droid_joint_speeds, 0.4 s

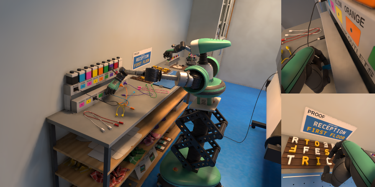R joints 47 84 -12 127 64 -83 65, 487 -339 229, 24 11 -96, 89 -42 18, 12, tips 17 28 107, 17 66 108, 6 43 75, -10 41 66, -22 39 60. L joints 106 35 -112 65 61 -87 140, 674 361 36, 35 6 -93, 15 -99 -1, 0, tips 11 -39 104, 18 -59 107, 7 -45 63, -10 -42 56, -22 -42 51. Torso joints 206. Base. Camera -280 1702 756, 41 -83 -39, -88 -47 9

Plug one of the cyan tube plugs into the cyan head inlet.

[0.00, 0.01, 0.00, 0.00, 0.00, 0.00, 0.00, 0.87, 0.000, 0.000, 0.000, 0.000, 0.000, 0.000, 0.000, 0.000, 0.000, 0.000, 0.000, 0.000, 0.000, 0.000, 0.000, 0.01, 0.00, 0.01, -0.02, 0.01, -0.02, -0.01, 1.00, 0.000, 0.000, 0.000, 0.000, 0.000, 0.000, 0.000, 0.000, 0.000, 0.000, 0.000, 0.000, 0.000, 0.000, 0.000, 0.000, 0.000, 0.000, 0.000]
